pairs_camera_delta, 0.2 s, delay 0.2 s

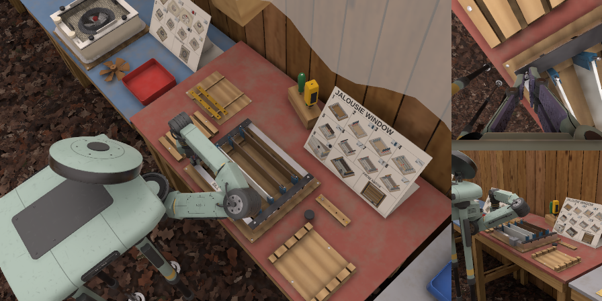R -124 33 1694, 13 50 85, 98 -21 -2, 8. Base. Camera 1520, -12 -52 -85

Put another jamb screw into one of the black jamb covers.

position x=+1 y=+5 z=+7 grip=-8
